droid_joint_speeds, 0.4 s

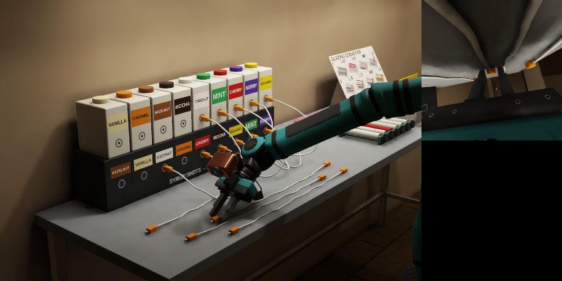R joints -10 -6 124 64 57 -104, 580 265 19, 16 79 -59, -98 20 0, 25. Camera -175 1549 700, 49 -82 -30, -86 -51 -2

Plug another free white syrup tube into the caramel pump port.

[0.00, -0.01, -0.01, -0.01, 0.01, 0.02, 1.00]
